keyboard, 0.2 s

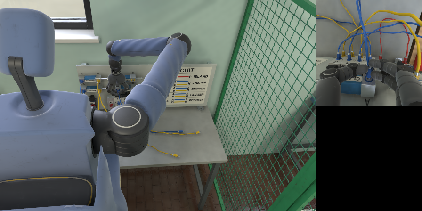R -220 1054 1253, 0 100 6, -99 1 -12, 2, tips 0 -14 158, 15 7 162, -15 14 161. Base. Camera 1289, 3 68 74, 100 -5 0

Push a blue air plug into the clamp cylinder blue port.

> a1 w8 x2
